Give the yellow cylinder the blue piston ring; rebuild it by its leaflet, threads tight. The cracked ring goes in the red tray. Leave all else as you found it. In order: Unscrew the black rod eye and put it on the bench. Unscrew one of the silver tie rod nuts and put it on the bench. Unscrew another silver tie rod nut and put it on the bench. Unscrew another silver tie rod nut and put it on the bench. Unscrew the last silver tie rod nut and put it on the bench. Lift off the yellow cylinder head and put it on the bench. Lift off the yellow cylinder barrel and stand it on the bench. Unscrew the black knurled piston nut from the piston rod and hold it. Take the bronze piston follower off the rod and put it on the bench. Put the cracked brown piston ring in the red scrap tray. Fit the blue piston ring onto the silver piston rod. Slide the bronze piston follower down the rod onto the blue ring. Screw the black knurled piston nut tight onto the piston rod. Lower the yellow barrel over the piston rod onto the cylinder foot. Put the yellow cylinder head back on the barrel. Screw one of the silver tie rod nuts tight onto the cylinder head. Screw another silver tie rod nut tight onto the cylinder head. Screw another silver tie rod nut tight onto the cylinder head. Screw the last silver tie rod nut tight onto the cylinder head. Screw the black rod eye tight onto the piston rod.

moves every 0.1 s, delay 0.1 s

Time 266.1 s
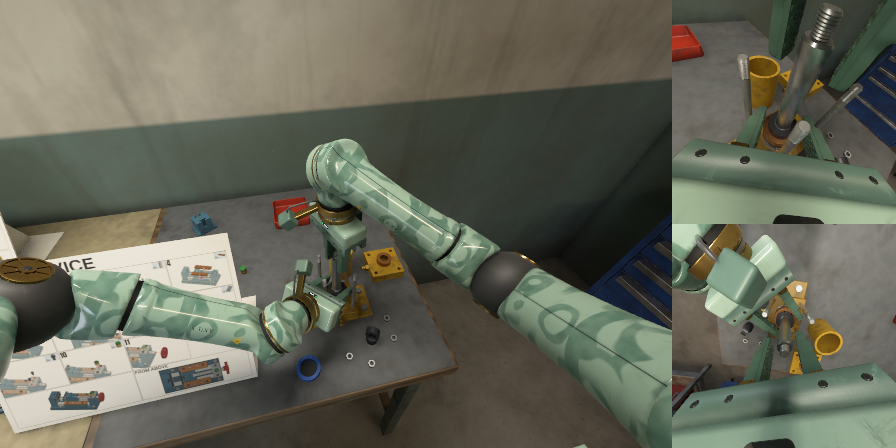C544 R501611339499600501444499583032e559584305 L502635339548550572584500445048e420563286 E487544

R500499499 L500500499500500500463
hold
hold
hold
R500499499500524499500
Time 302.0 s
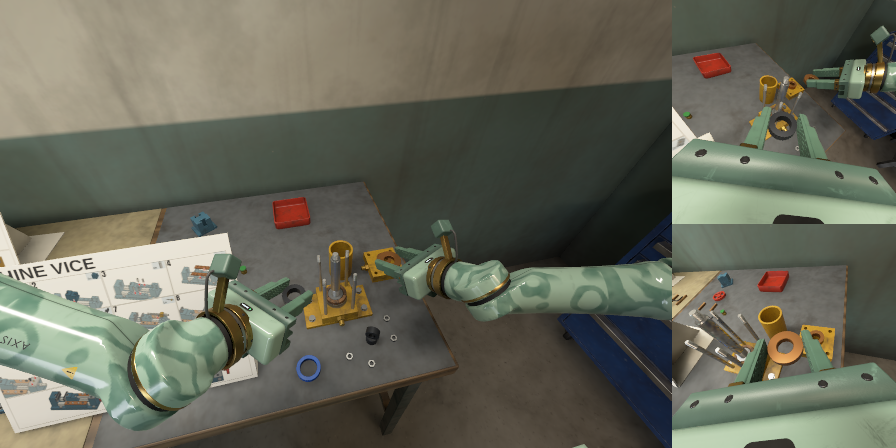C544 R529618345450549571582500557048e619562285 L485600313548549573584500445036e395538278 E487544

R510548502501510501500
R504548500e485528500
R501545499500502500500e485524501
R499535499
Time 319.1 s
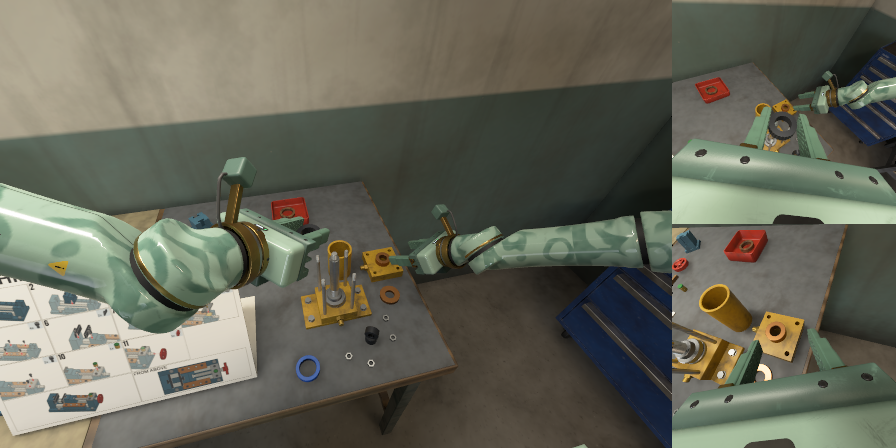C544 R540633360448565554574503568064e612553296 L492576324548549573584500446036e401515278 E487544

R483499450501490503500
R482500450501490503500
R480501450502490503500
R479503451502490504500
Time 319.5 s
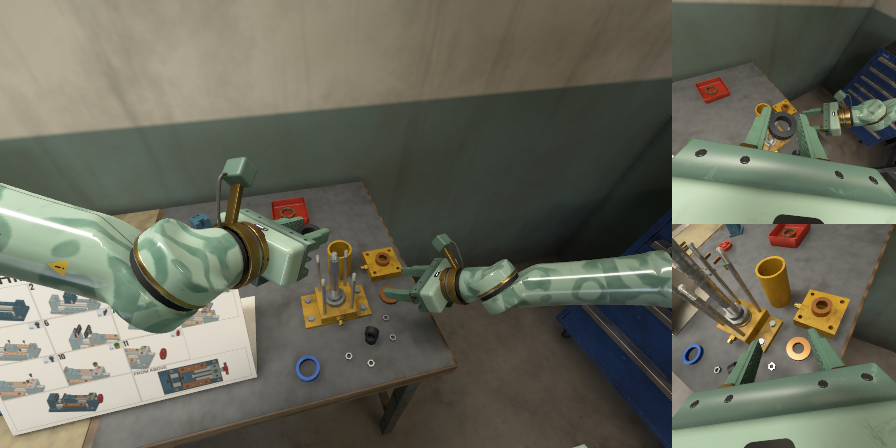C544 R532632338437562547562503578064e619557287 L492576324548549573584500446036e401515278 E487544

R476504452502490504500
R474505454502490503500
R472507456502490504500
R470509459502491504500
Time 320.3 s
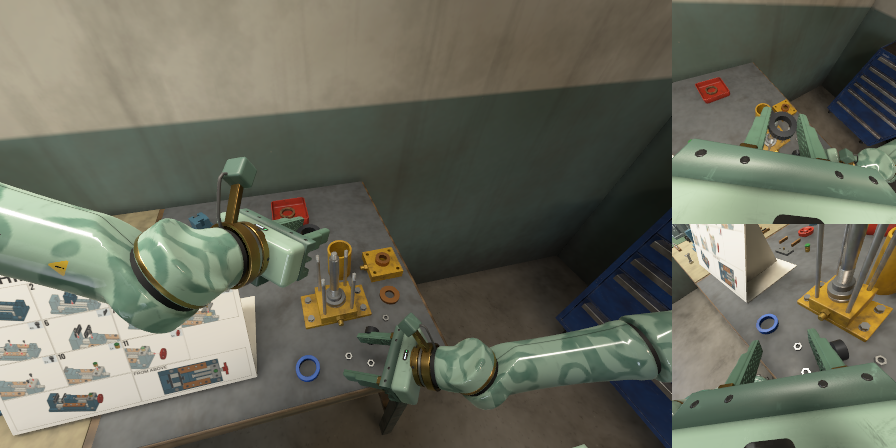C544 R507639302420552532538502592064e615576281 L492576324547549573584500446036e402515278 E487544

R471513492502494503500
R477510498502495502500
R483508501
R488506502500499500500
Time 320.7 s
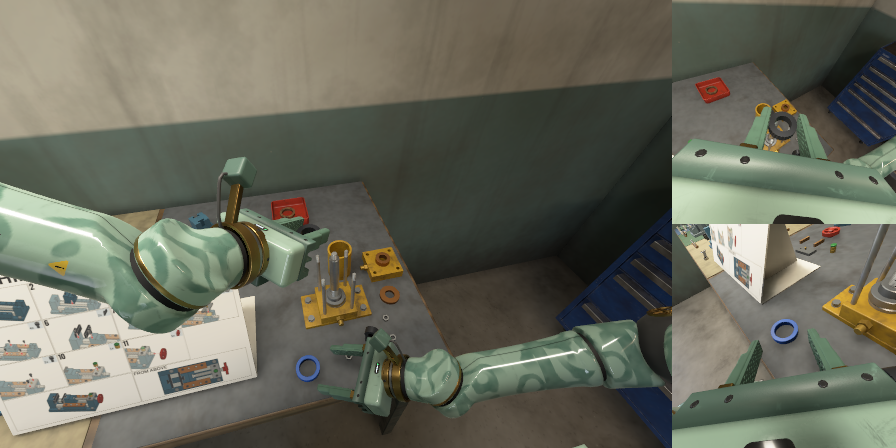C544 R495644300416548526530500595064e606585283 L492576324547549573584500446036e402515278 E487544

R494503501
hold
hold
R500500500
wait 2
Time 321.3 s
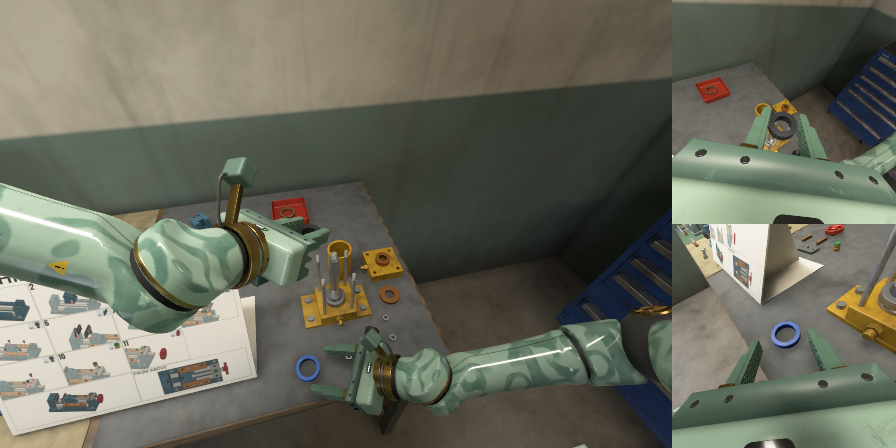C544 R493646300416548526530501596064e602587285 L492576324548549573584500446036e402515278 E487544

hold
R494502502
R488506505
R487507505
R488506504
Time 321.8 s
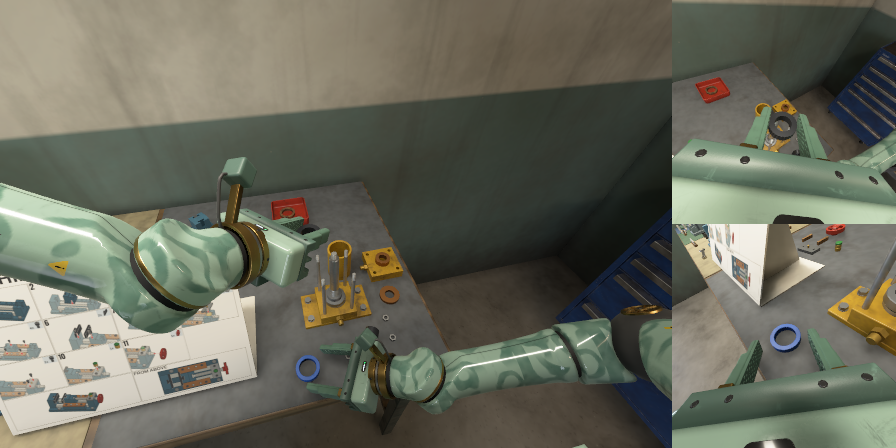C544 R490647302416548526529501596064e600588286 L492576324547549573584500446036e401515278 E487544

R489505503
R490505502
R494504501
hold
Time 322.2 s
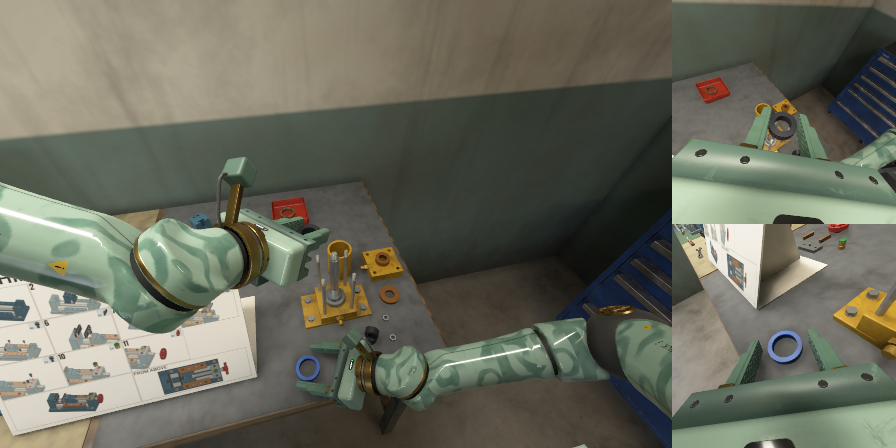C544 R484650303416548526529501596064e594591287 L492576324547549573584500446036e402515278 E487544

hold
R500499500500500501460
R500499500500500501460
R501500500500500500460
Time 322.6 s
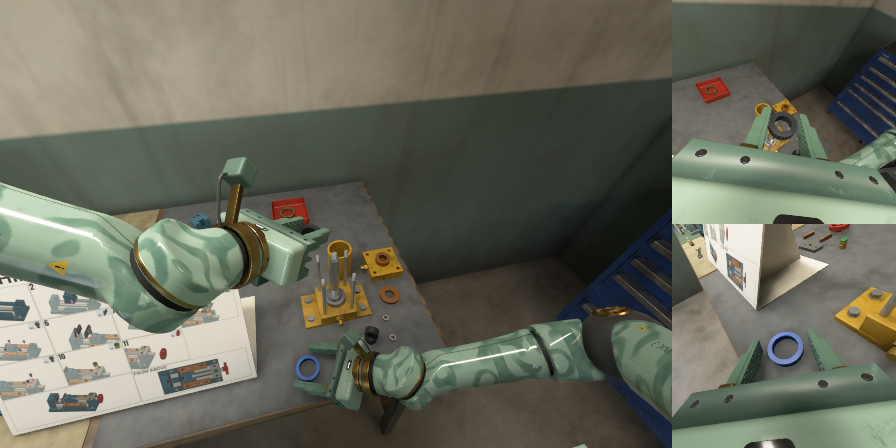C544 R484650303416547526529501596050e594592287 L492576324548549573584500446036e401515278 E487544

R500500500500500500490
R500500499500500500490
R500500499500500500490
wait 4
R501487501
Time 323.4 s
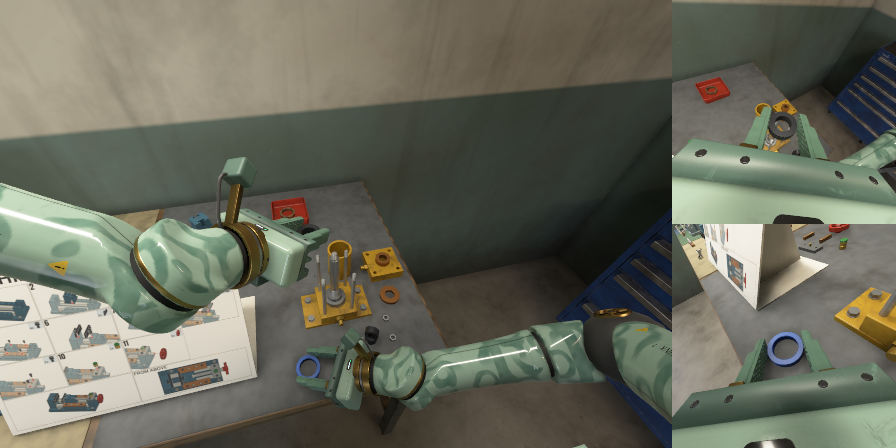C544 R484650303416547526529501596047e594592287 L492576324547549573584500446036e402515278 E487544

R501473502500502500500
R502462506500504499500
R503455511500505499500
R506452516500505500500
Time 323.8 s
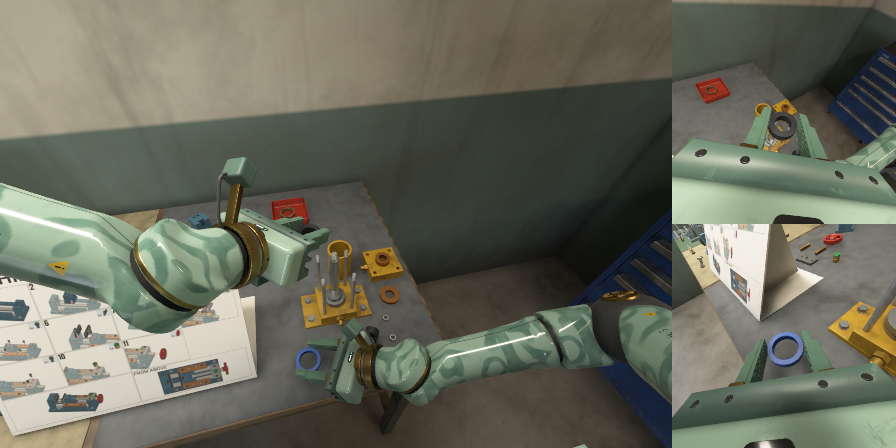C544 R486637305417548529534501594047e597582293 L492576324548549573584500446036e402515278 E487544

R507454520500505500500
R508455523500505500500
R509456526500505501500
R511458528500505501500
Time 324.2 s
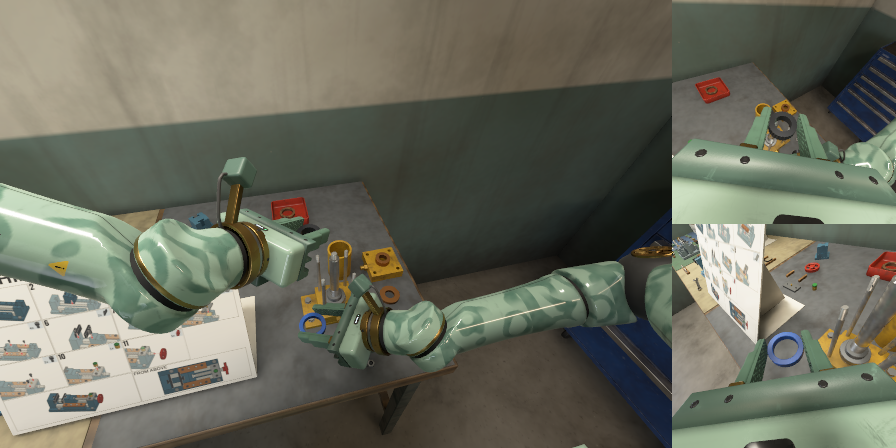C544 R489620313420548535540501592047e601572298 L492576324548549573584500446036e401515278 E487544

R512460530501506500500
R513463533501506500500
R512469533500505500500
R511478529500504500500
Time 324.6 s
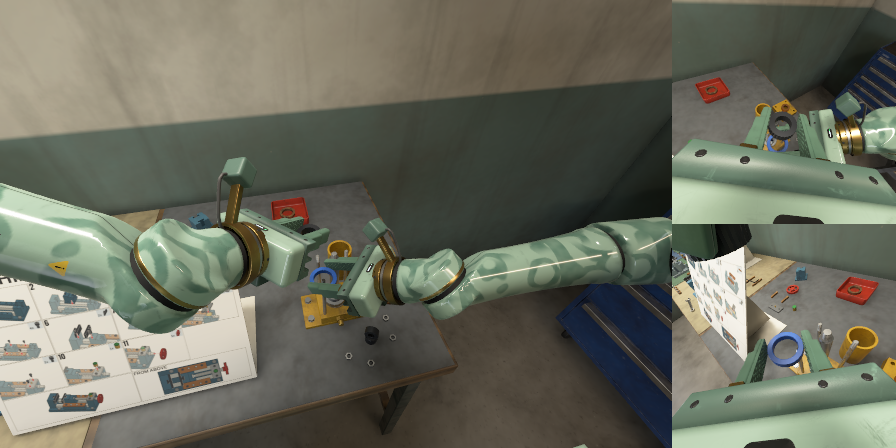C544 R494602326423548542548501588047e606557300 L492576324548549573584500446036e401515278 E487544

R510489524500503500500
R507503516500503500500
R504515509
R502528504501501500500
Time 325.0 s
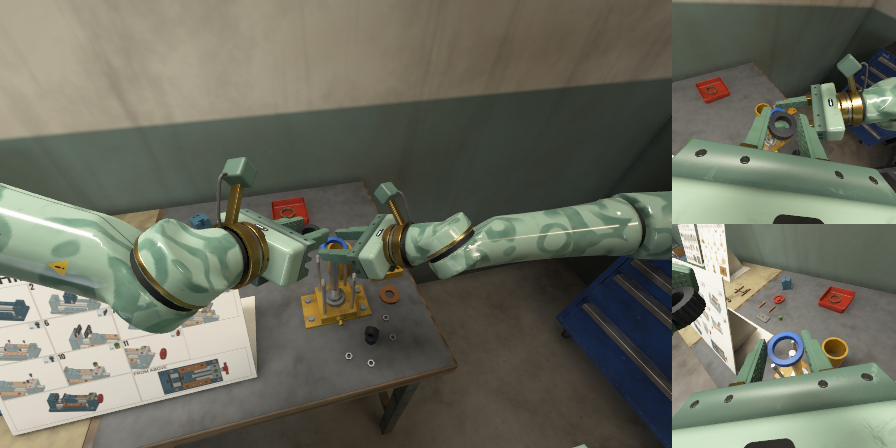C544 R498597337425548545552501585047e607551300 L492576324547549573584500446036e401515278 E487544

R500539501
R500545500
R500545499
R501537499
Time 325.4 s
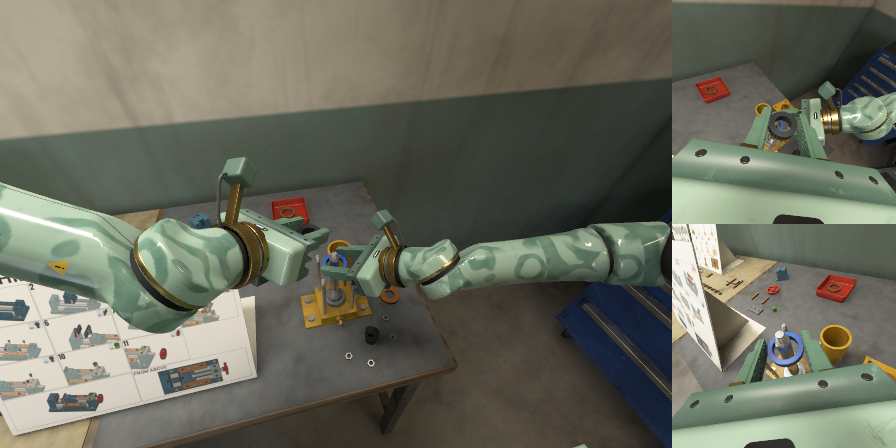C544 R498613338425548546553500585047e605563299 L492576324547549573584500446036e402515278 E487544

R501528499
R500520499
R500514499
R500507499
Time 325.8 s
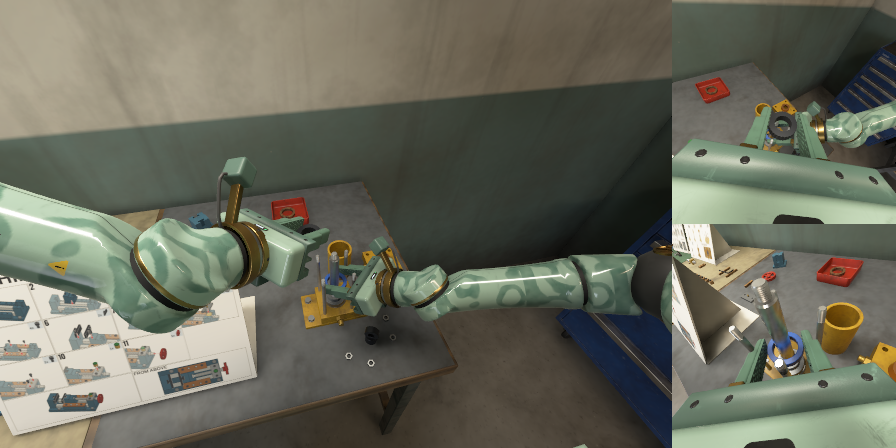C544 R498627339425547546553500585047e603572296 L492576324547549573584500446036e401515278 E487544

hold
hold
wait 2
R499506500499500500500
R498513500
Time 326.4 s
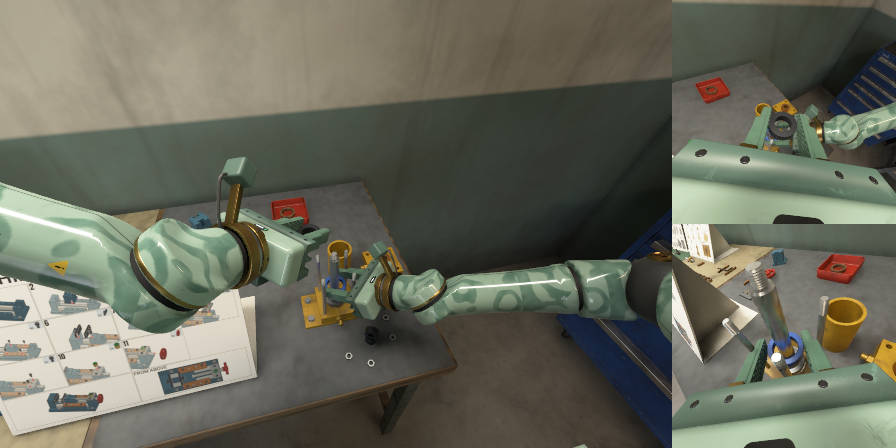C544 R498629338425547546553500585047e603574295 L492576324547549573584500446036e402515278 E487544

R498513500
R499510500500501500500
R500509500
R500508500
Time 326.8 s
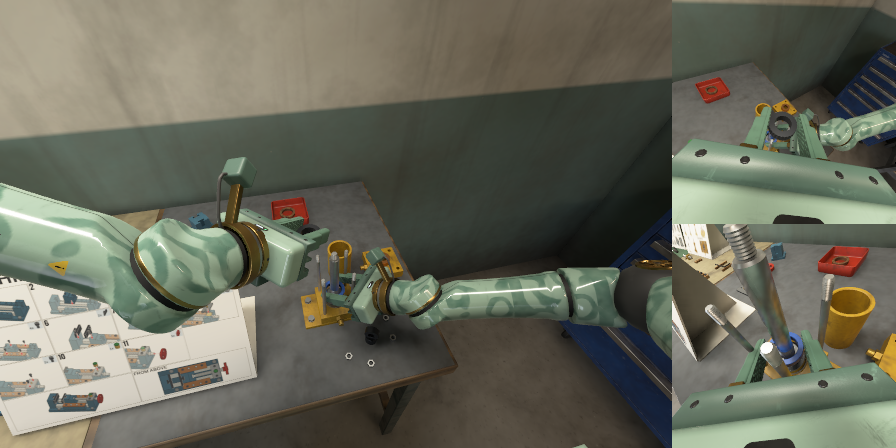C544 R498634339425548546553501585047e601577295 L492576324547549573584500446036e402515278 E487544

R500508499
R499509499
R499505500
hold
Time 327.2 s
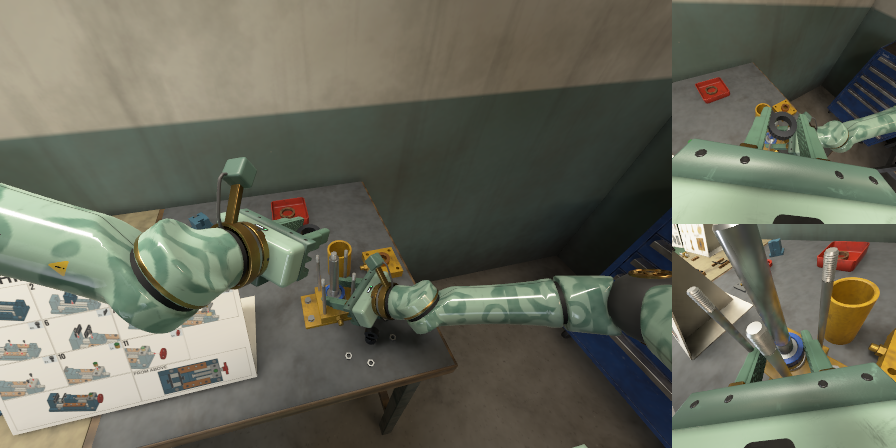C544 R498637339425547547554501584047e600580293 L492576324547549573584500446036e401515278 E487544

hold
R500503500499500499510
R500502500499500499509
hold
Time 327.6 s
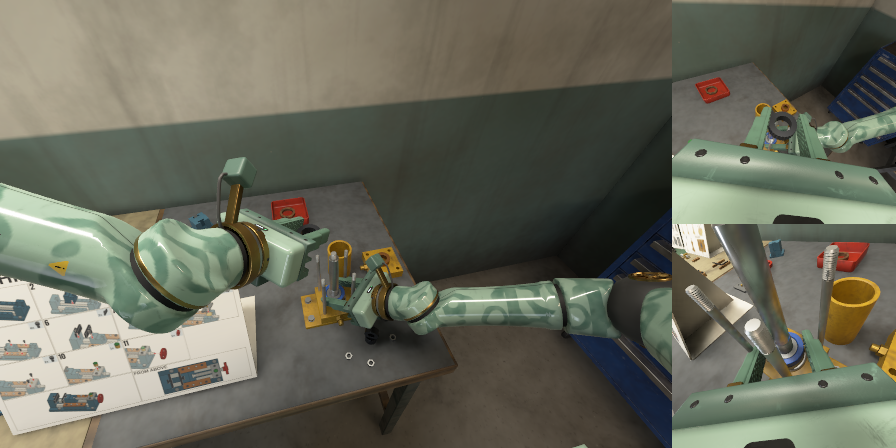C544 R498638339425547547554501584057e600580293 L492576324547549573584500446036e401515278 E487544

hold
R504496496
R514490490
R525489487500504500508
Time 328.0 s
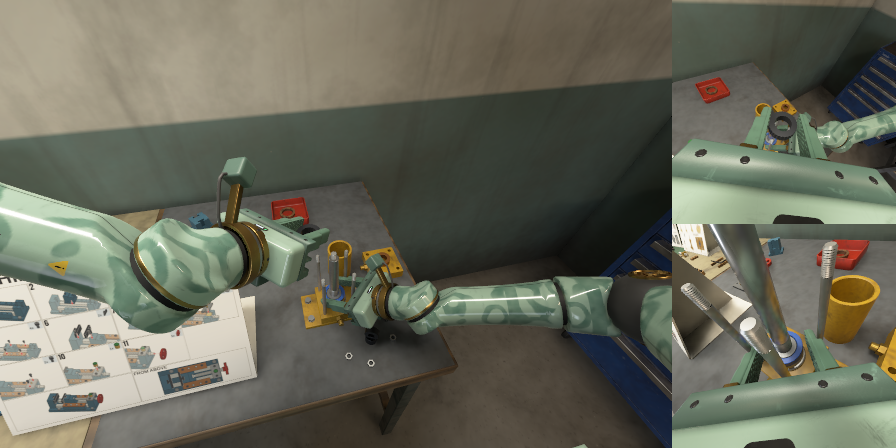C544 R499637338426548547554501584056e601580293 L492576324548549573584500446036e402515278 E487544

R535493488500510500500
R544500492500516499500
R551507496500519499500
R553513500500520500500
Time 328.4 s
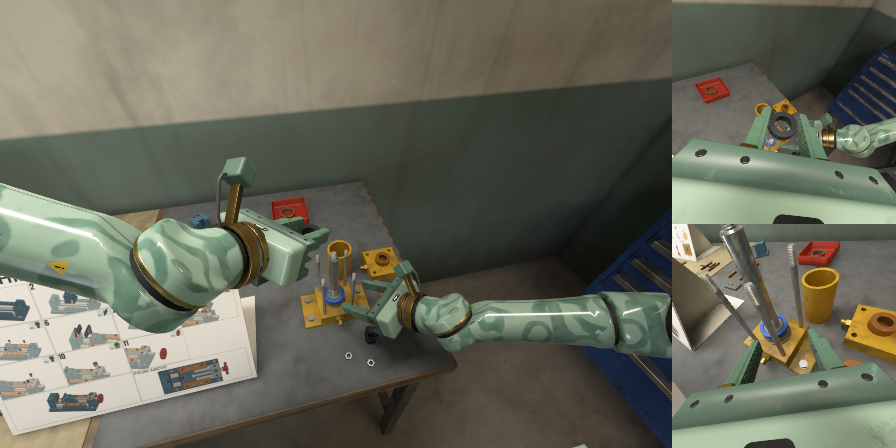C544 R513635334433549556565501576064e612577284 L492576324548549573584500446036e401515278 E487544

R550516503500519501500
R541517506501517500500
R526516509501513500500
R513513511501509500500
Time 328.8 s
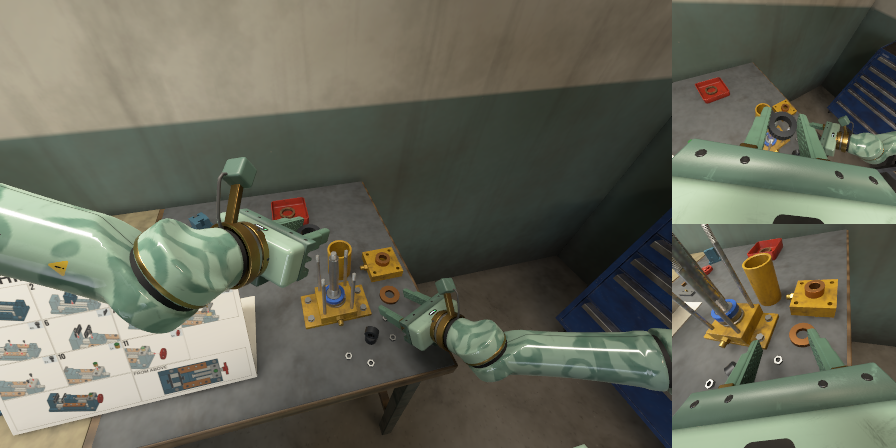C544 R534641335451549572583501556064e618579272 L492576324548549573584500446036e401515278 E487544

R503510511501505500500
R498506508500502500500
R498502504500501500500
hold
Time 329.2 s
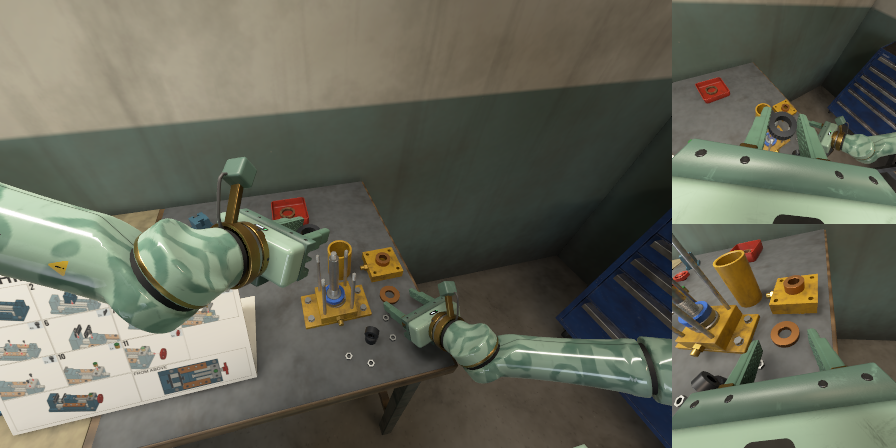C544 R537646339457548577588501548064e616582272 L492576324547549573584500446036e401515278 E487544

hold
hold
hold
R497503506
R494506511
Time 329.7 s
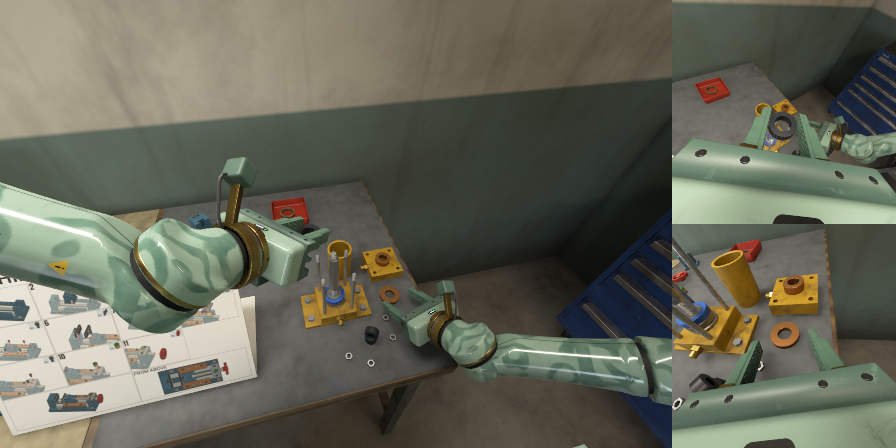C544 R537646340458548577588501548064e616583272 L492576324548549573584500446036e402515278 E487544

R493506512
R494506511
R494506509
R495505509
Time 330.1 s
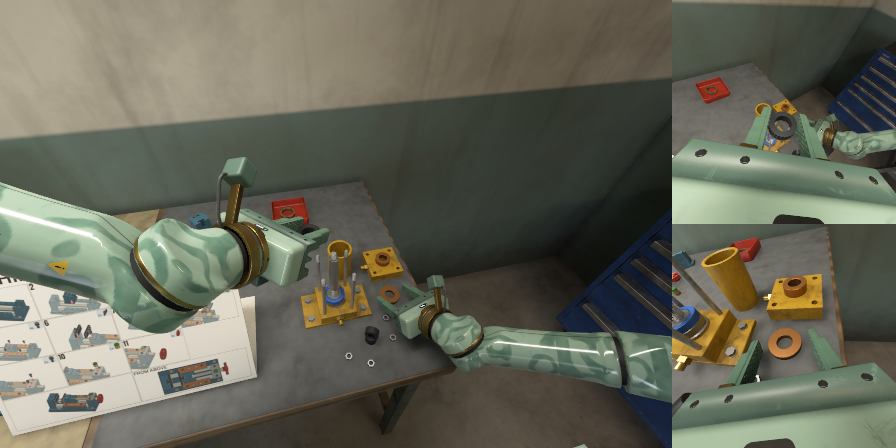C544 R534649346458548577588501548064e612586275 L492576324547549573584500446036e402515278 E487544

R497503505
R499501501
hold
R500499499500500500460
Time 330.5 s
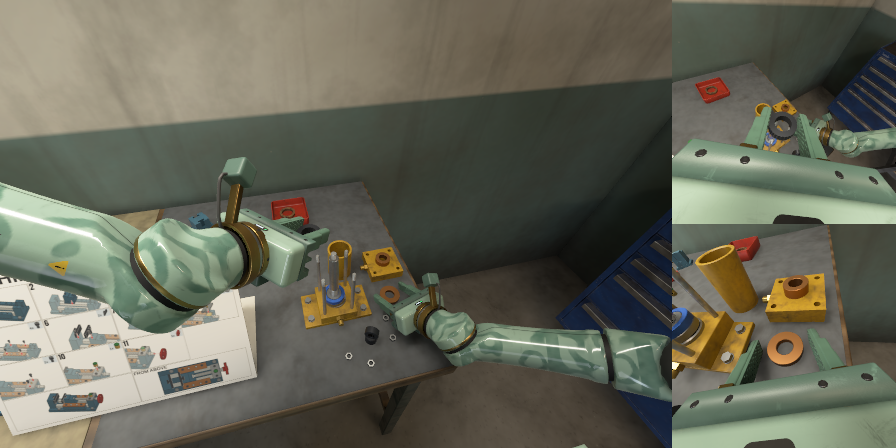C544 R533650348458548577588501548064e610587276 L492576324548549573584500446036e402515278 E487544

R500499499500500500460
R500500500500500500460
R500500500500500500490
R500500500500500500490
R500500500500500500490
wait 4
R500487500
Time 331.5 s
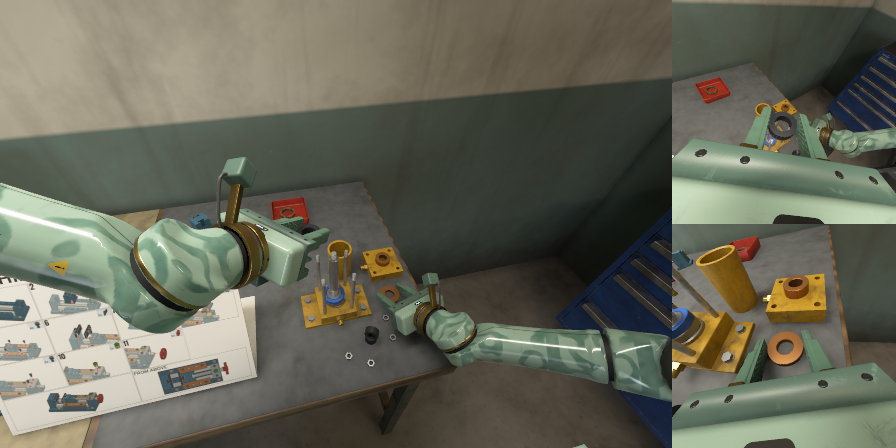C544 R532650348458548577588501548048e610587276 L492576324547549573584500446036e402515278 E487544

R500472500
R499460500500499500500
R497453499500496500500
R491451498500492500500
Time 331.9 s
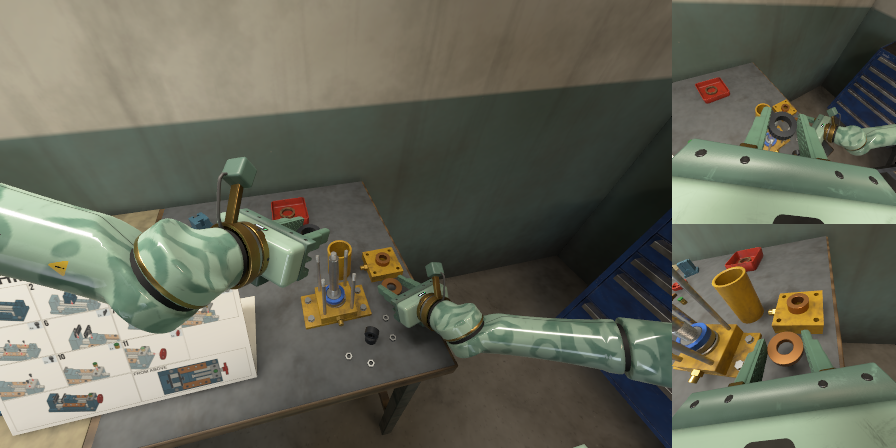C544 R532640347457548577588501548048e614581277 L492576324548549573584500446036e401515278 E487544

R484450496500488500500
R477452494500486500500
R472454493500486500500
R467457492500486500500
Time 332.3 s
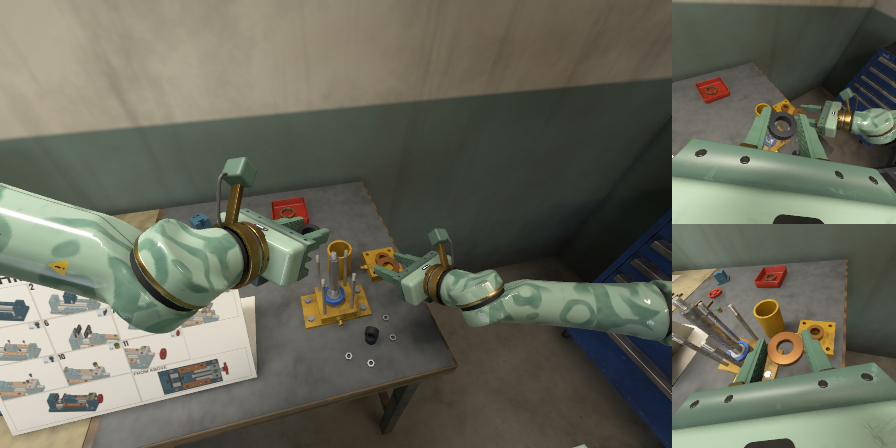C544 R526619345446549569579501561048e618568282 L492576324547549573584500446036e401515278 E487544

R463460490500486500500
R461465489500486501500
R462471490500487501500
R469482491501490501500
